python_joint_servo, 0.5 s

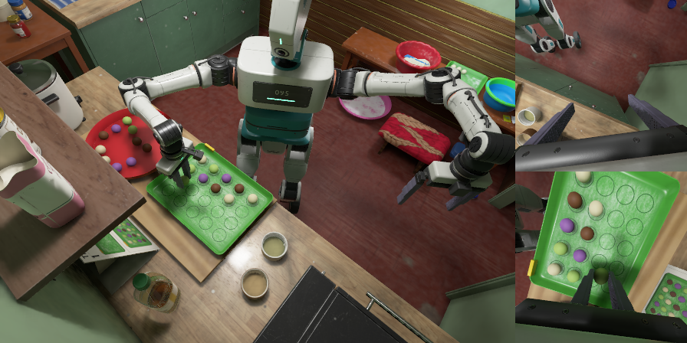R joints 92 59 -76 104 -85 106 -23, 439 -303 113, -1 -1 -100, 94 -35 0, 33. L joints 139 45 -132 59 119 -104 5, 499 441 271, 0 0 -100, 0 100 0, 128. Torso joints 366. Base. Camera 918 -14 989, -53 -4 -85, -12 99 4
right.servo_j([1.609, 1.027, -1.328, 1.824, -1.483, 1.843, -0.404])
right.gripper.move(0.033)
left.servo_j([2.430, 0.787, -2.298, 1.032, 2.083, -1.820, 0.092])
left.gripper.move(0.128)
torso.move(0.366)
base.move(0.000, 0.000, 0.000)

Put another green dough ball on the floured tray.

right.servo_j([1.637, 0.699, -1.369, 1.699, -1.489, 1.810, -0.546])
right.gripper.move(0.032)
left.servo_j([2.431, 0.785, -2.297, 1.026, 2.084, -1.823, 0.090])
torso.move(0.365)
